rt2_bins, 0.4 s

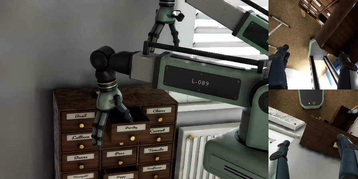R 558 13 1219, 0 0 -100, 0 100 0, 126, tips 0 -75 146, 12 74 147, -12 74 147. L 463 324 993, -7 -16 -99, 8 -98 15, 126, tips 0 75 145, 12 -74 147, -12 -74 147. Camera -309 994 1471, 68 -66 -31, -68 -73 5

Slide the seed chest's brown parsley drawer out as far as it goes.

0 128 128 128 128 128 128 0 128 128 128 128 128 128 128 128 128 100 141 128 128 128 128 0 128 128 128 128 128 128 128 128 128
